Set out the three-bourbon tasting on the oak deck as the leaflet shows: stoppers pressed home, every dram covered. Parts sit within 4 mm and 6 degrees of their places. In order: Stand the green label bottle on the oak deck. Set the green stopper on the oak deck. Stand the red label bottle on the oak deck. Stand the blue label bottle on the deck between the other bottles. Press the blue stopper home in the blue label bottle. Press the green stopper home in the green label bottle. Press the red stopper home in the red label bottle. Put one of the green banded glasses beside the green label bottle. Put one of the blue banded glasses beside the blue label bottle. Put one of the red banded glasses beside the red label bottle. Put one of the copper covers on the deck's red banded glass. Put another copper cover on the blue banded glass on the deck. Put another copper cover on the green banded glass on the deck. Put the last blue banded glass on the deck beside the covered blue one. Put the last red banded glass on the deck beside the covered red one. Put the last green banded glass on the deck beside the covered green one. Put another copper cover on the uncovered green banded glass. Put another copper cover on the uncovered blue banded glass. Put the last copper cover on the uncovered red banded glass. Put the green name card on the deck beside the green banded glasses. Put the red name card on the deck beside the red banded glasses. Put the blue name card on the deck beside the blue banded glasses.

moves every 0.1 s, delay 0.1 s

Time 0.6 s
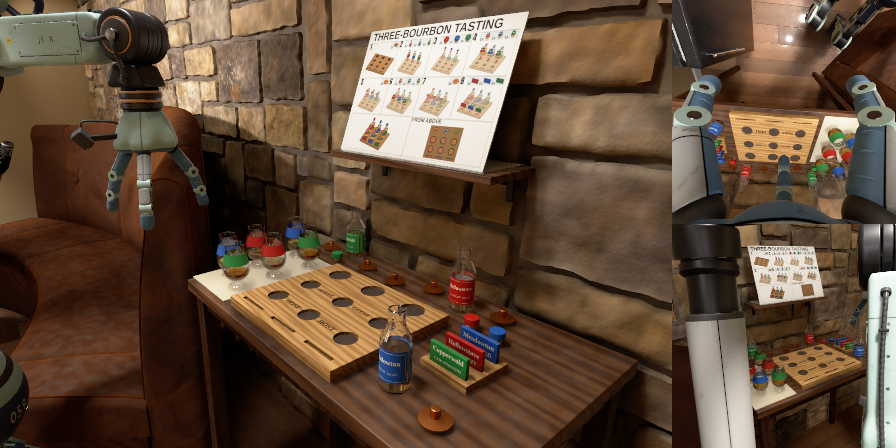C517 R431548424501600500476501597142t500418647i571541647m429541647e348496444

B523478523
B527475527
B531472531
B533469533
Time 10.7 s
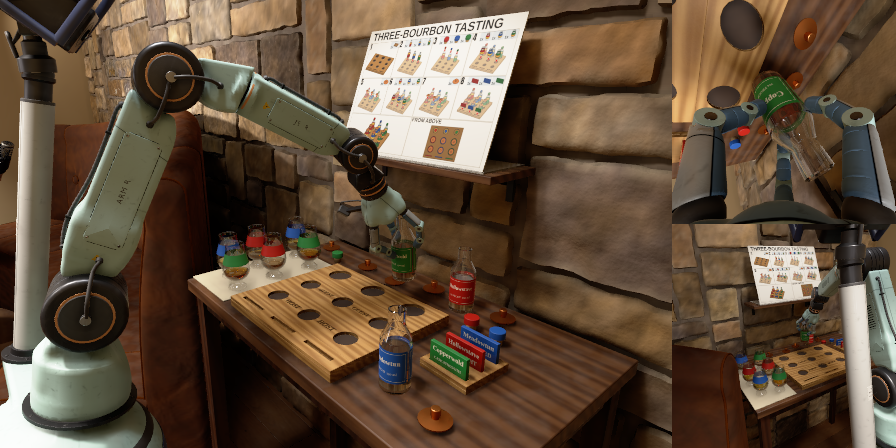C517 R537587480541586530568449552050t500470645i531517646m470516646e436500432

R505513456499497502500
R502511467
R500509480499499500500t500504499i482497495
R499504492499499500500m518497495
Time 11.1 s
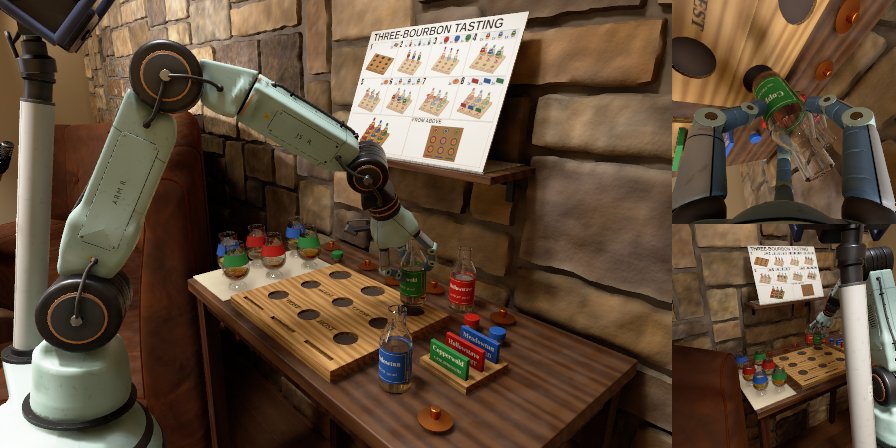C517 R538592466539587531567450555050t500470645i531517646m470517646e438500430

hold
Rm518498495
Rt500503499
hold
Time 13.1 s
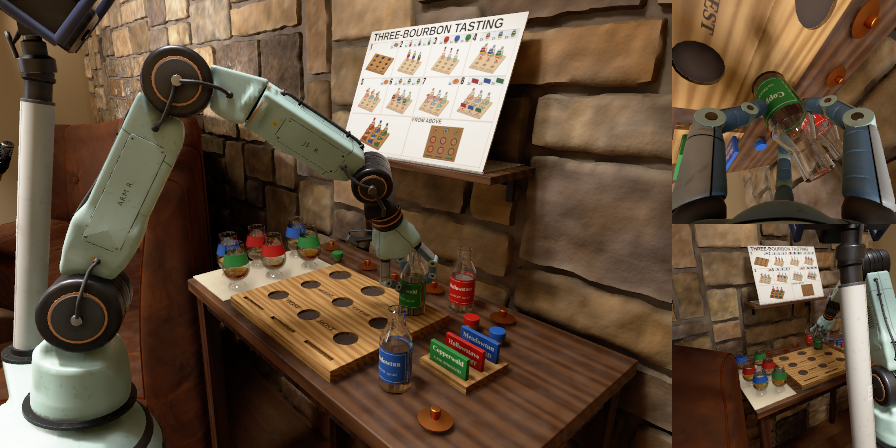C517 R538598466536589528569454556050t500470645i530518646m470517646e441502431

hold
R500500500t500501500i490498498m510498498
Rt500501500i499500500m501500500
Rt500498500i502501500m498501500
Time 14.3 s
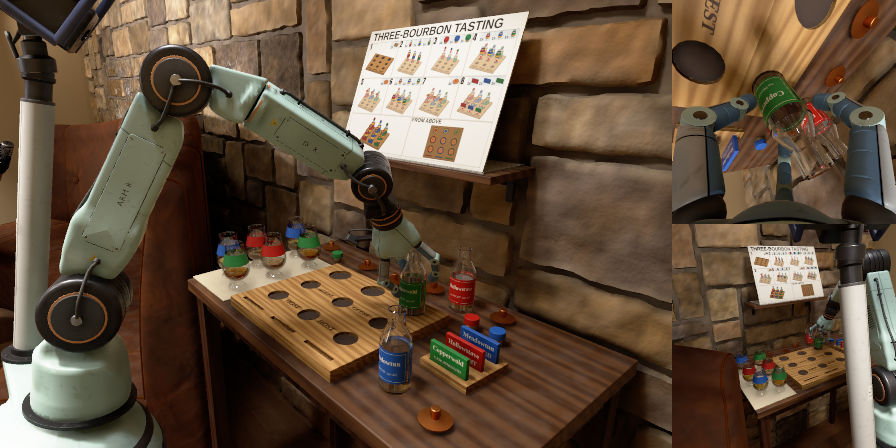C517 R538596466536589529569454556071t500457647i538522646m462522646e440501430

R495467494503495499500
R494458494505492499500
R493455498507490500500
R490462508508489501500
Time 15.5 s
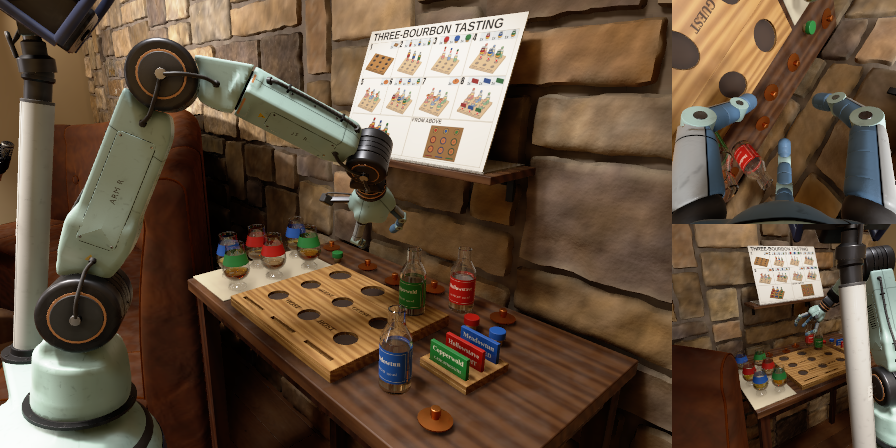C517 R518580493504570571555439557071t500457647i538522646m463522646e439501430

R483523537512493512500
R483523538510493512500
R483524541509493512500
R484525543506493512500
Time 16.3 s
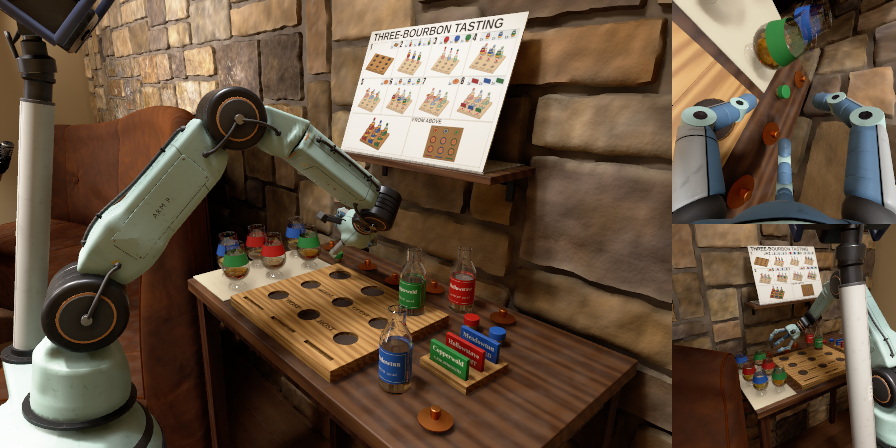C517 R504600530469555577562450561071t500457647i538522646m463522646e459519447

R496519544492495504500
R501515536493496502500
R504509525495498501500
R504504514498499500500
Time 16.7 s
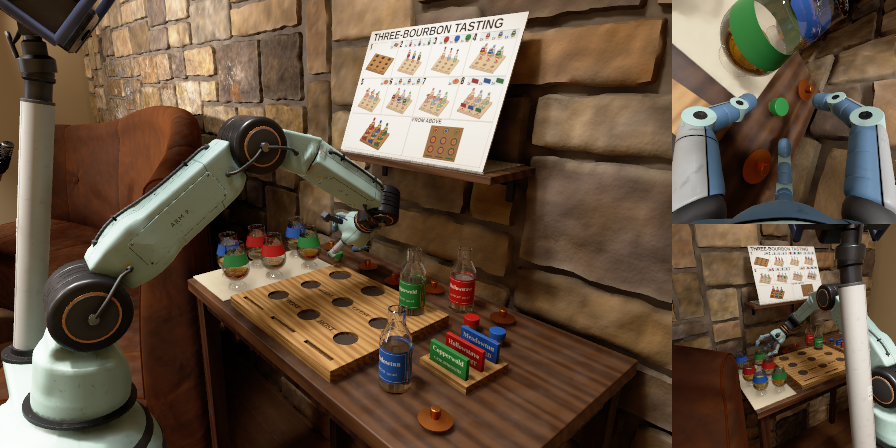C517 R503606545461561569560460569071t500457647i538522646m463522646e464530457

hold
R500500501
R500500500
hold
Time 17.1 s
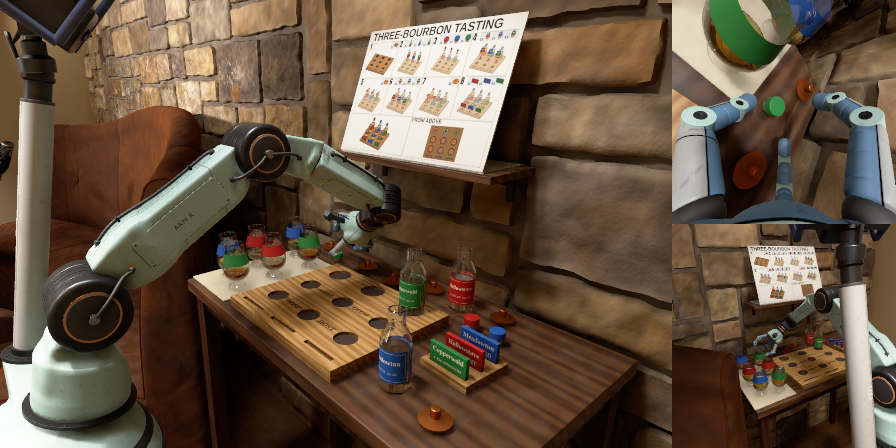C517 R504607547461561569559460570071t500457647i538522646m463522646e464532458

R499502502t500511500i491495500m509494500
R497507506t500506499i493496499m507495499
R495512511499500500500t500503500i498499500m502498500
R493515513t500504500i496498500m504498500
R493514512
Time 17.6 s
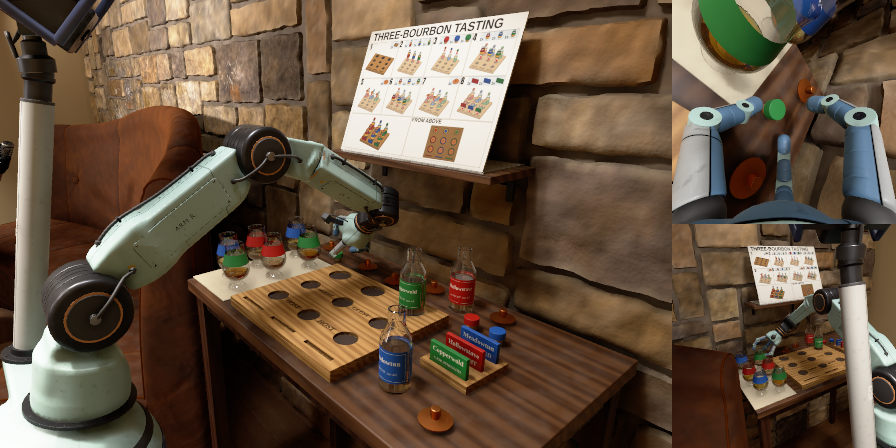C517 R502610550461562568559460570058t500463646i533519646m468518646e464534461

R495510510m504498500
R497506506t500504499i495497499m505497499
Rt500513496i484491494m516491494
Rt500499500i499499500m500500501
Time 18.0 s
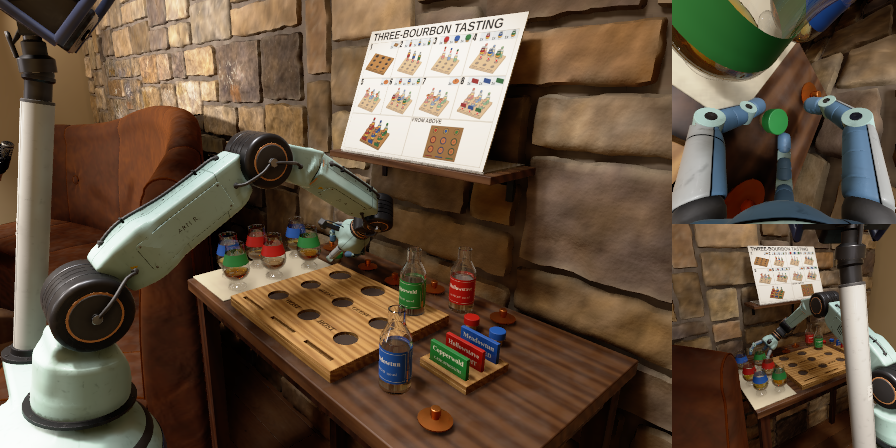C517 R500614554461562568559460570047t500469646i528516646m473516646e464536463

R500500500t500496501m497502501
Rm492504503
Rm496502501
Rt500509500m507496500
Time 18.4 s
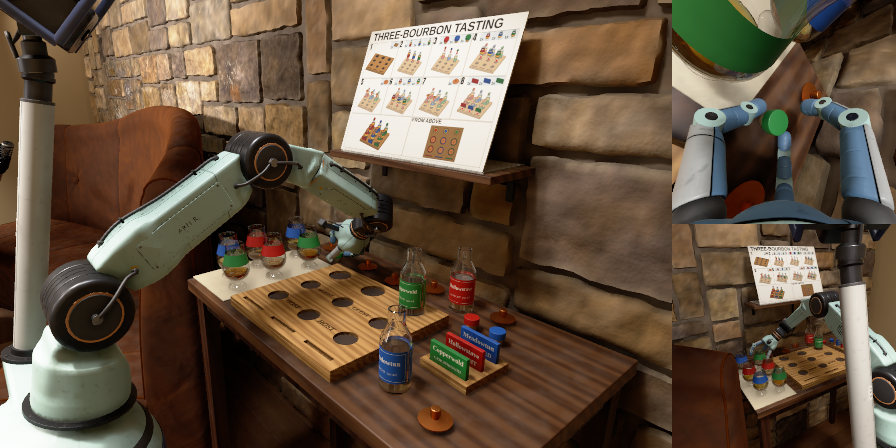C517 R500614554461562568560460570047t500468646i527516646m473516646e464536463

Rm508495500
Rt500508500
hold
Rt500504500m504497499
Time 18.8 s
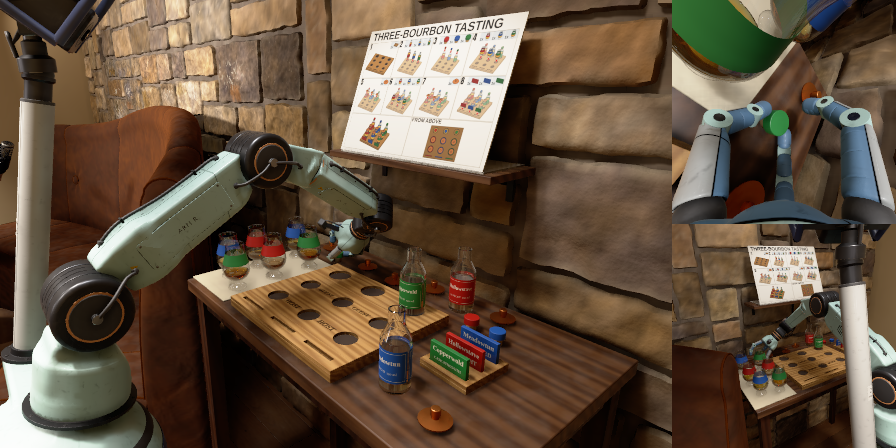C517 R500614554461562568560460570038t500475647i528516646m478513647e464536463

Rt500505500m505495499
Rt500506499m507493498
Rt500507498m507492497
Rt500507497m508490496
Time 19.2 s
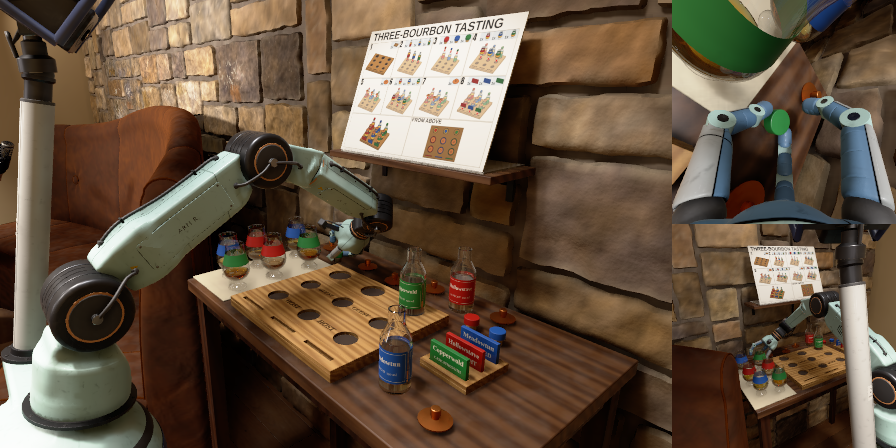C517 R500614554461562568560460570037t500477648i528516646m480513648e464536463

Rt500508496m508489495
hold
hold
hold
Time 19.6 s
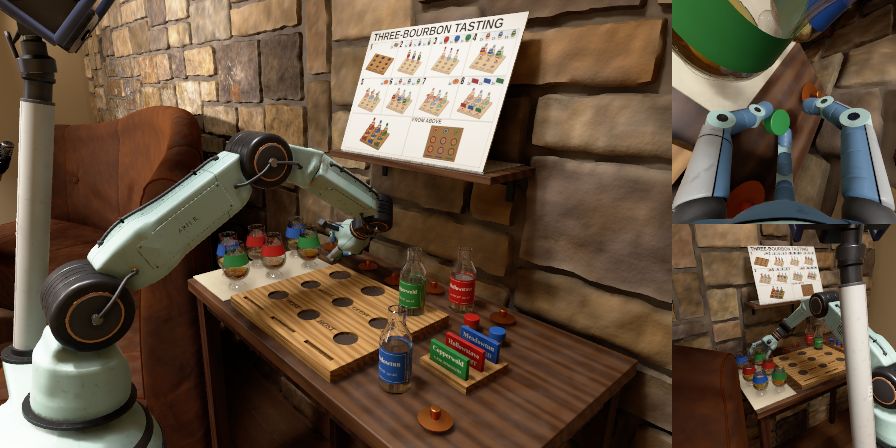C517 R500614554461562568560460570036t500477647i528516646m480513647e464536463

R500494498501501500500
R501488493
R502482481502503501500
R504479469504505501500
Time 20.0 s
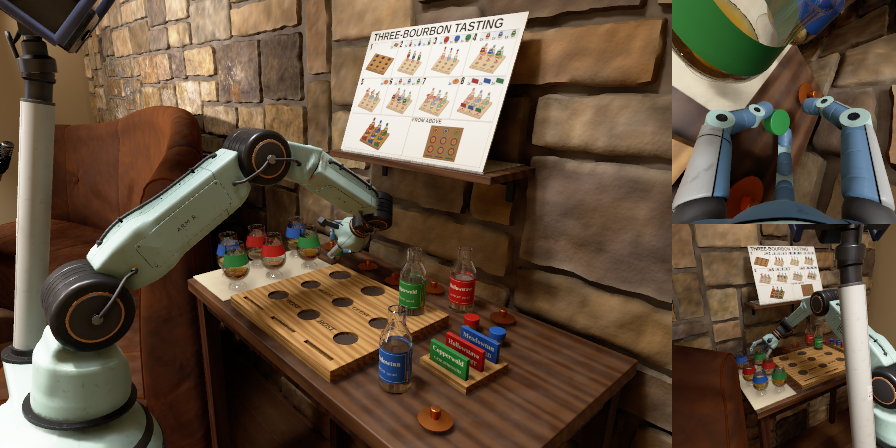C517 R500611551462561570561459568036t500477647i528516646m480513647e463531459

R504479460506505501500
R504481454506505501500
R503484453505504502500
R502486452504502502500
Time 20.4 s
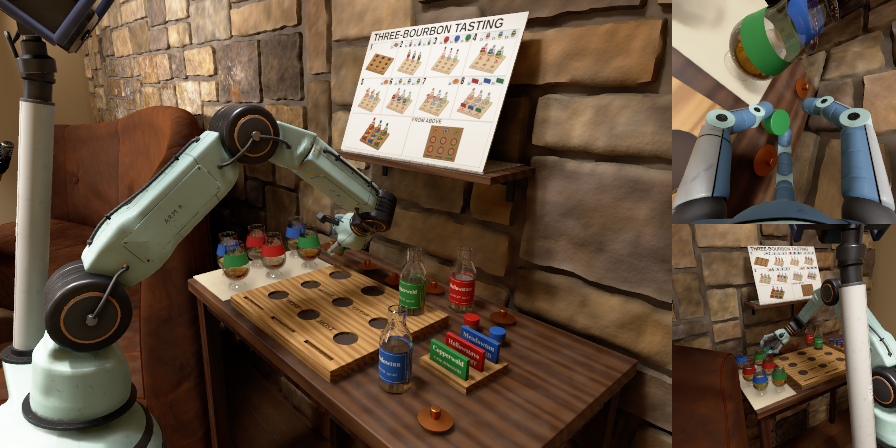C517 R502602533468554578567455559036t500477647i528516646m480513647e459519447

R501488452
R501491452
R501493452499498500500
R501495451498497500500
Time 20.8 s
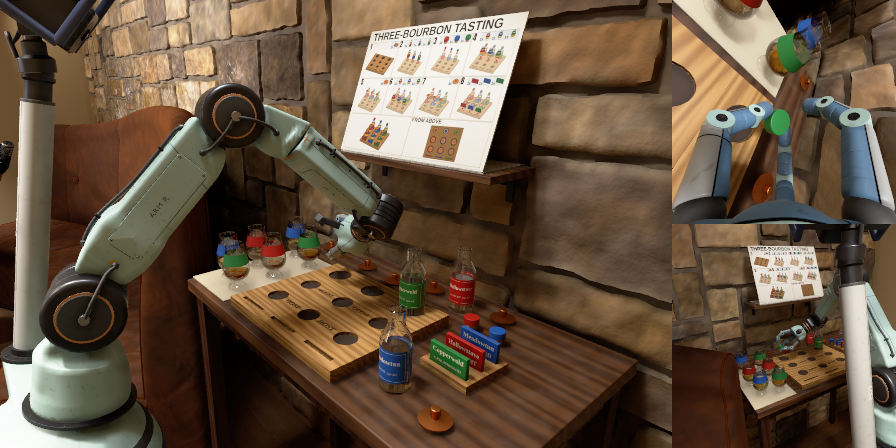C517 R503597512468552580568454557036t500477647i528516646m480513647e456513438

R501497450497496499500
R500500450496495499500
R500503451496495500500
R501505452495496500500
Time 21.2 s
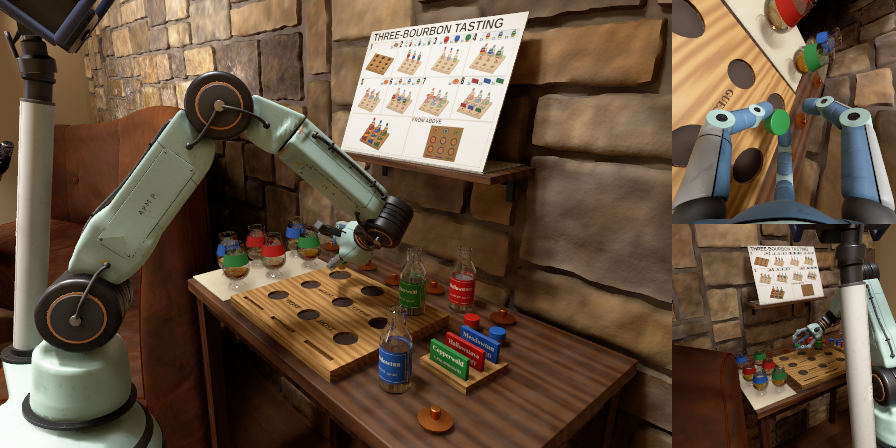C517 R503596490465555576564455562036t500477647i528516646m480513647e455510431

R501508450495496500500
R501511452496496500500
R502514454496497500500
R503515460497498500500
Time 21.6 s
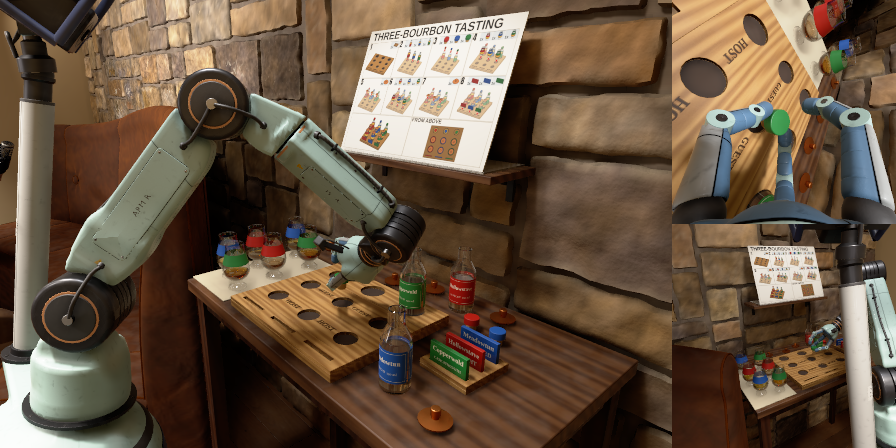C517 R503600468462559571561458567036t500477647i528516646m480513647e458511424

R503514472498499500500
R502512484498499500500
R501507494
hold
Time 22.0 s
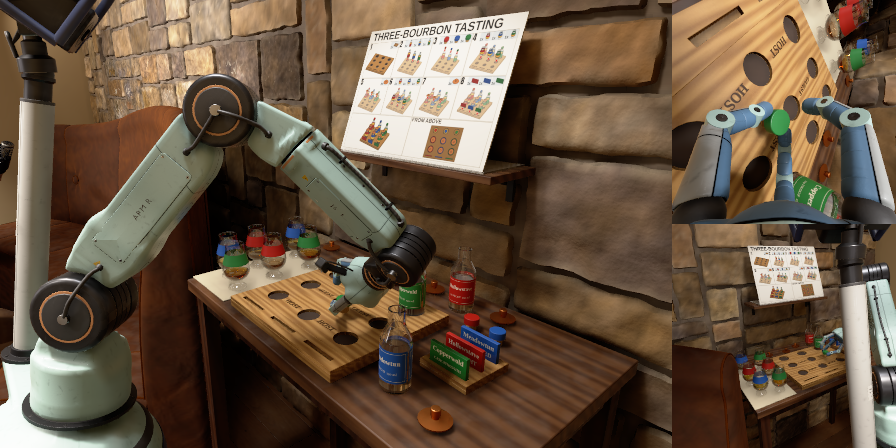C517 R504605458461561569560460569036t500477647i528516646m480513647e461513422

hold
hold
R500501500
R500503501
R500504501499500499500
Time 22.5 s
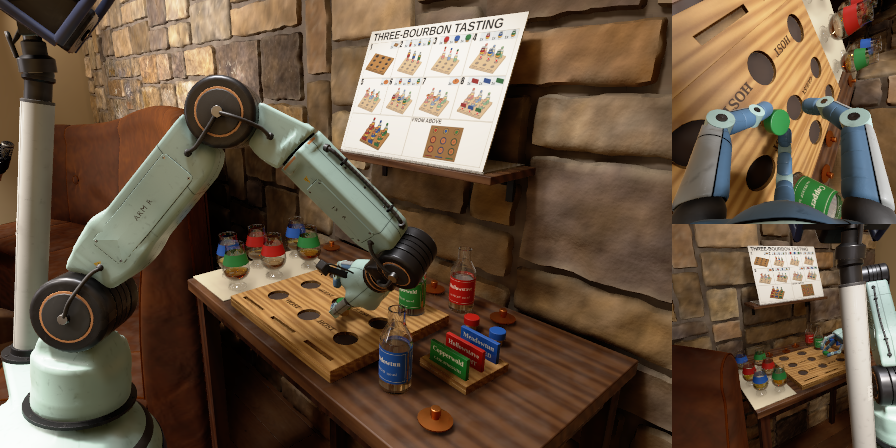C517 R504606458461562569560460570036t500477647i528516646m480513647e461513422

R500505500
R499505500500500500500
R500505500
R500503500
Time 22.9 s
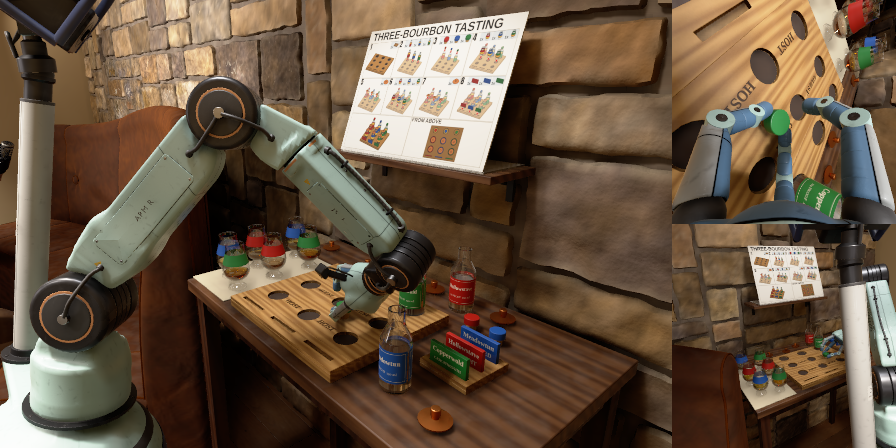C517 R504608458461562568560460570036t500477647i528516646m480513647e462514422

R500501500
Rt500501500m500498499
Rm499497499
Rm500497499
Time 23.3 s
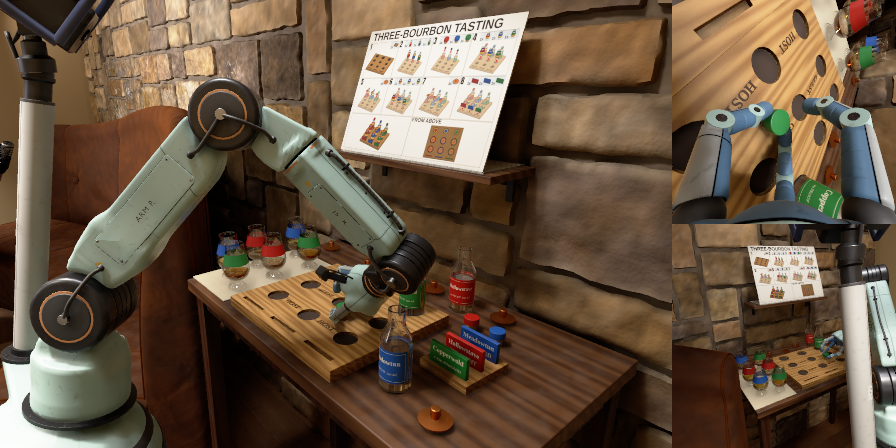C517 R504608458462562568560460570037t500476647i528516646m480513647e462514422

Rt500501500m501499500
Rt500499499i501501500m499500500
Rt500497499i503502500m498501500
Rt500491500i506504500m492503500
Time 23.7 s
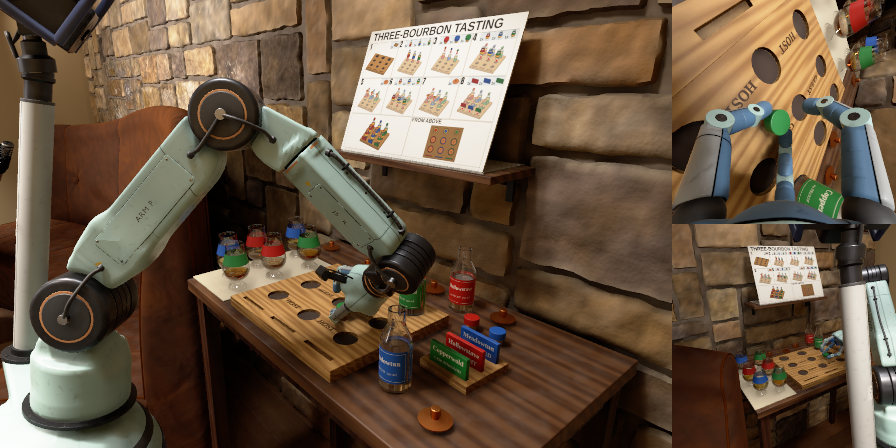C517 R504608458462562568560460570040t500475647i529516646m479514647e462514422

Rt500478499i516509500m479510499
Rt500476500i519511500m478511499
Ri513507500m484509499
Rt500493500i503502500
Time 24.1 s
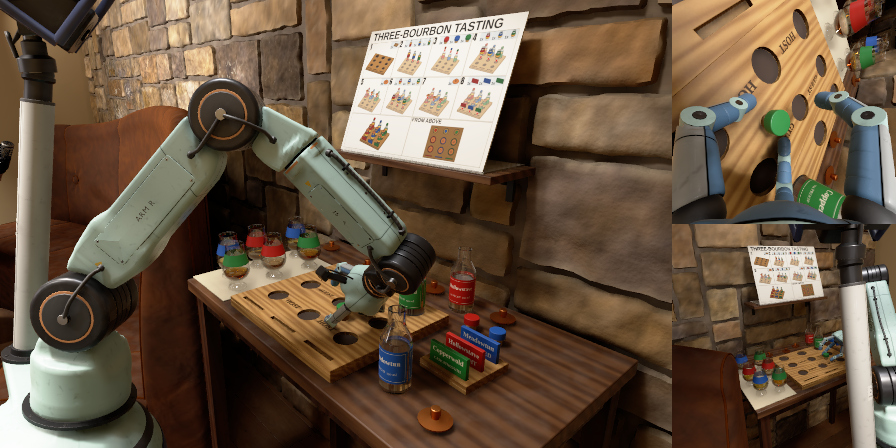C517 R504608458462562568560460570083t500451647i545526647m459524646e462514422

Rm498501500
R500498499
R502493497t500498500
R504485496499501499500t500499500
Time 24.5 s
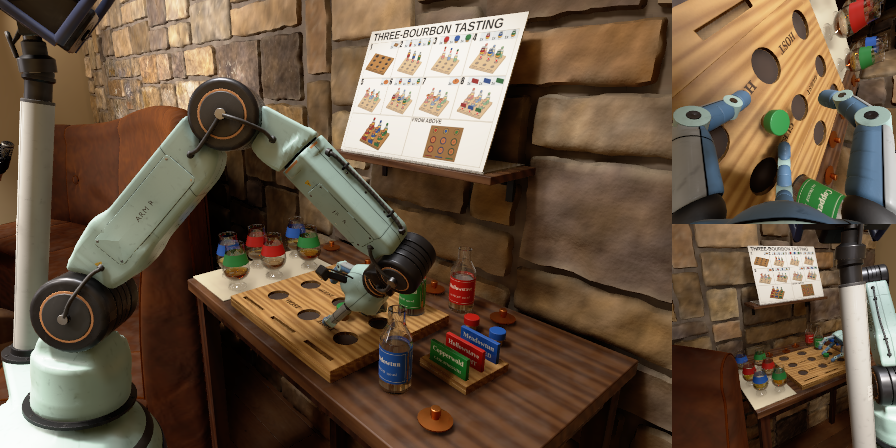C517 R504607457462562568560460570085t500450646i544526647m457525646e461513422

R505476498495505498500
R505471501491508496500
R504471507489510495500
R505472512488512495500
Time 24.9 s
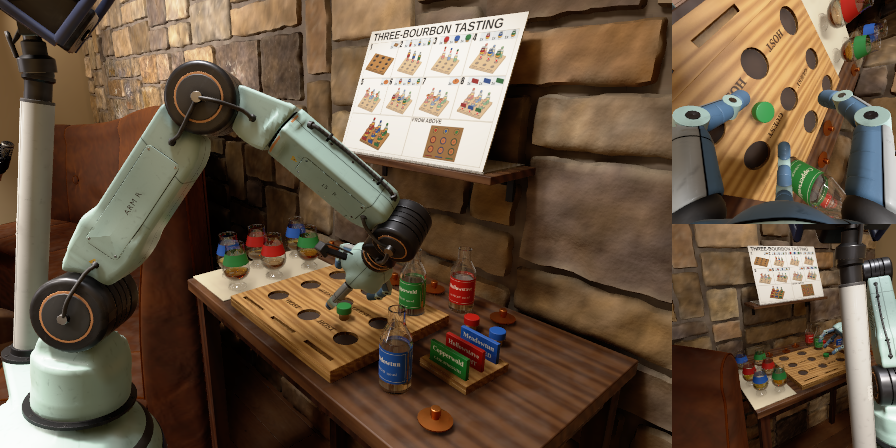C517 R506596458472572564565465567085t500449646i544526647m457525646e450506423

R506475515488512494500
R506478517489512494500
R507480518490513494500
R508482519491513493500
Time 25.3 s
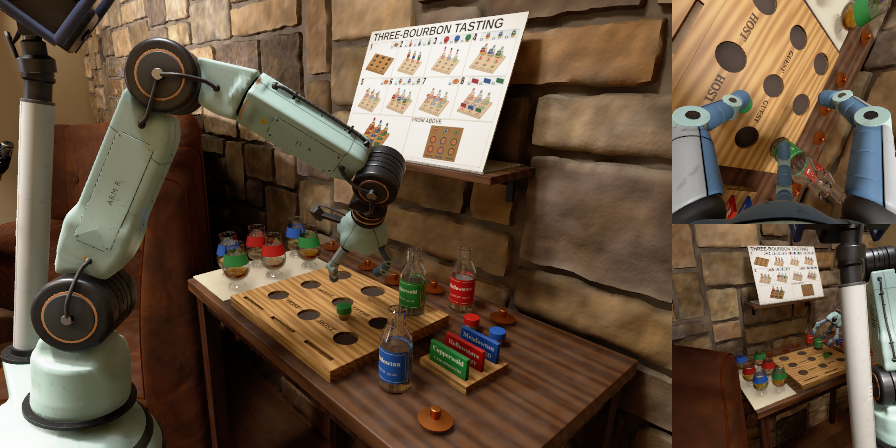C517 R510586465490583554575470560085t500449646i544526647m457525646e437499426

R509484521491513493500
R511486522491514493500
R514488522492514492500
R516489522493514492500
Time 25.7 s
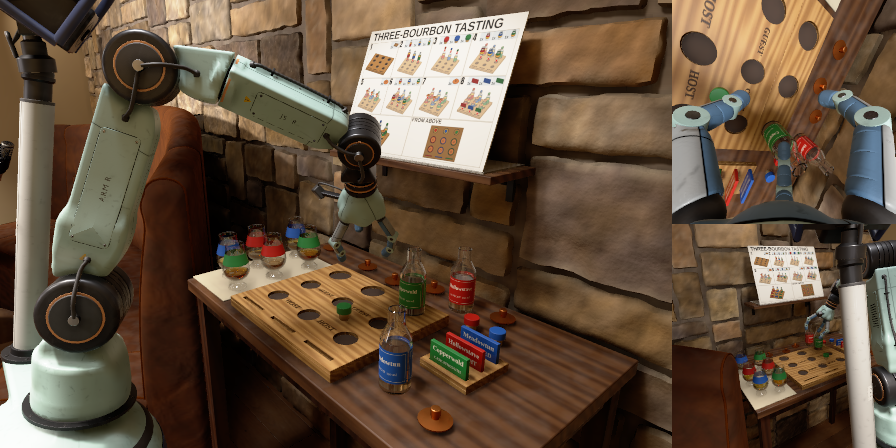C517 R515580474510590543582468547085t500449646i544526647m457525646e429497428

R518492523494514491500
R521496522494514491500
R525499521495514490500
R529503518496514490500
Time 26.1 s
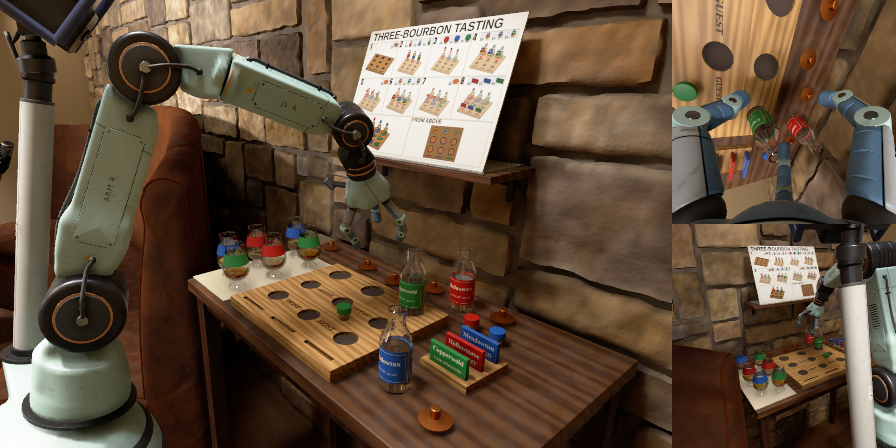C517 R525577483530591530586461532085t500449646i544526647m457525646e430498431

R531507512496514490500
R534511507497514489500
R536514501497514488500
R537516496497513489500
